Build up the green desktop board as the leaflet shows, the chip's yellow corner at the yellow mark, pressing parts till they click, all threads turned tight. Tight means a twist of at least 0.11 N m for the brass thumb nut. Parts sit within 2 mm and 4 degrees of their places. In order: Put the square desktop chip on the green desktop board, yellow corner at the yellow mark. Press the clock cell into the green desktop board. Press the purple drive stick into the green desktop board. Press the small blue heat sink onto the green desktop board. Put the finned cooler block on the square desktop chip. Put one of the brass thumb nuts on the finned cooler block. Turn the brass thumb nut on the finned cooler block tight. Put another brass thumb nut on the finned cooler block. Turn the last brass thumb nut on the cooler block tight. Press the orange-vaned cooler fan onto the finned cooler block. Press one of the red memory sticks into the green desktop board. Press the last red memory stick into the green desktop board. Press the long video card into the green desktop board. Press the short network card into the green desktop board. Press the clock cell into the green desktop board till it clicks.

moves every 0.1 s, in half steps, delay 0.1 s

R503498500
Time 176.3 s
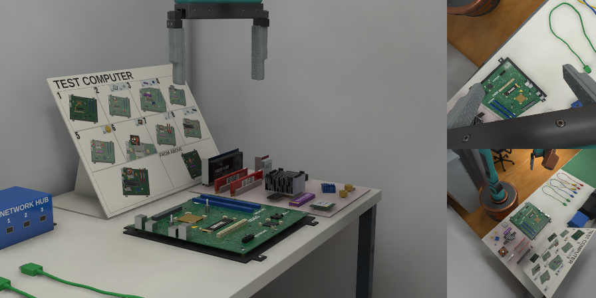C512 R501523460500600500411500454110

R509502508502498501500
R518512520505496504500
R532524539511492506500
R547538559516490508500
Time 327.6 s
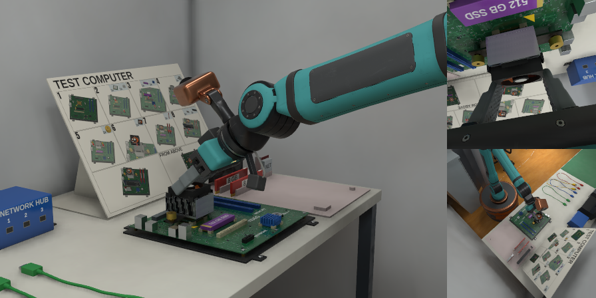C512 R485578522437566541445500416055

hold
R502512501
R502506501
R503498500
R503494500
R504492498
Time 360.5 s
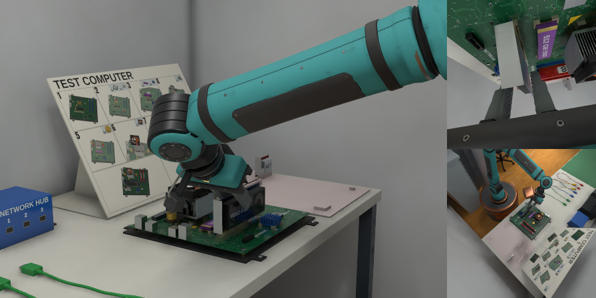C512 R509581508540568561416500554026

R502456501
R504432508
R505420519499500502500
R512424549
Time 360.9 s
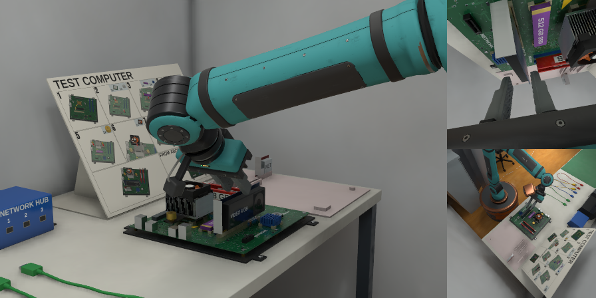C512 R509573509540568561416500554026

R516436581497500503500
R520458607
R522476622496500502500
R522492627
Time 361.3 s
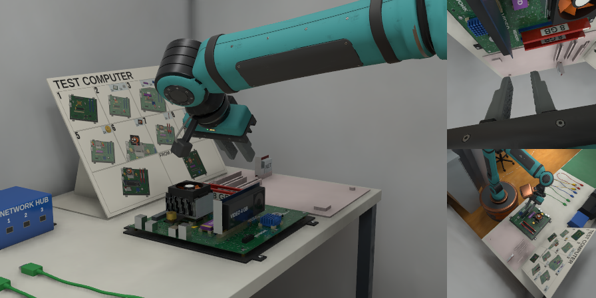C512 R511563524539570560416500554026

R523500630497500503500
R523508630497500503500
R524512628497500503500
R524516628497500503500
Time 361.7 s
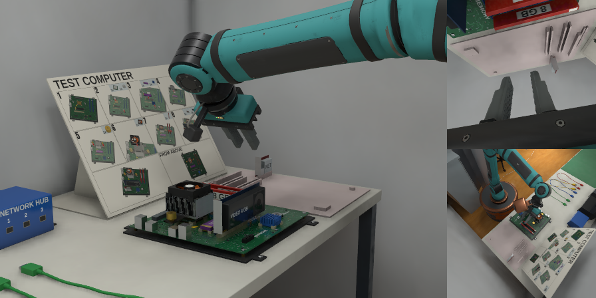C512 R514564547538573557416501554026

R524520628
R524522628499500502500
R522526627497500503500
R522528627
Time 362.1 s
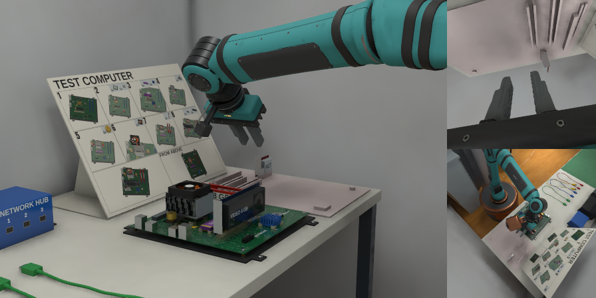C512 R518568570537574556416501555026

R522530624497500503500
R520532615
R518530598499500502500
R512524570
